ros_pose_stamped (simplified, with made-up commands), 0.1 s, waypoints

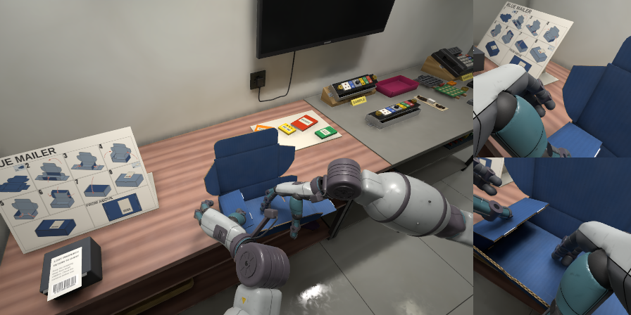R 593 -20 33, -17 37 -91, 97 21 -9, 111, tips 25 -9 153, 30 124 155, 7 121 153. L 653 141 105, 67 -38 -64, -58 -80 -13, 68, tips 24 -15 153, 30 -105 155, 6 -102 155. Base. Camera 276 251 697, 67 -28 -69, -42 -91 -4
right_pose: {position: {x: 0.5931, y: -0.0196, z: 0.0334}, orientation: {x: -0.623, y: -0.754, z: -0.092, w: 0.187}}
right_gripper: {position: 0.1114}
right_thumb: {thumb_x: 0.0249, thumb_y: -0.0092, thumb_z: 0.1530}
right_index: {index_x: 0.0300, index_y: 0.1238, index_z: 0.1549}
right_middle: {middle_x: 0.0074, middle_y: 0.1214, middle_z: 0.1527}
left_pose: {position: {x: 0.6534, y: 0.1412, z: 0.1053}, orientation: {x: 0.852, y: -0.307, z: 0.417, w: 0.072}}
left_gripper: {position: 0.0681}
left_thumb: {thumb_x: 0.0242, thumb_y: -0.0151, thumb_z: 0.1533}
left_index: {index_x: 0.0300, index_y: -0.1049, index_z: 0.1547}
left_middle: {middle_x: 0.0063, middle_y: -0.1022, middle_z: 0.1546}
base: {forward: 0.0000, left: 0.0000, turn_left: 0.000}

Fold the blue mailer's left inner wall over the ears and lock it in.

right_pose: {position: {x: 0.5908, y: -0.0182, z: 0.0184}, orientation: {x: -0.620, y: -0.755, z: -0.081, w: 0.198}}
right_gripper: {position: 0.1108}
right_thumb: {thumb_x: 0.0217, thumb_y: -0.0074, thumb_z: 0.1532}
right_index: {index_x: 0.0300, index_y: 0.1231, index_z: 0.1550}
right_middle: {middle_x: 0.0059, middle_y: 0.1226, middle_z: 0.1544}
left_pose: {position: {x: 0.6532, y: 0.1398, z: 0.1033}, orientation: {x: 0.846, y: -0.312, z: 0.426, w: 0.078}}
left_gripper: {position: 0.0654}
left_thumb: {thumb_x: 0.0210, thumb_y: -0.0158, thumb_z: 0.1533}
left_index: {index_x: 0.0295, index_y: -0.1019, index_z: 0.1547}
left_middle: {middle_x: 0.0063, middle_y: -0.1002, middle_z: 0.1546}
base: {forward: 0.0002, left: -0.0003, turn_left: 0.000}
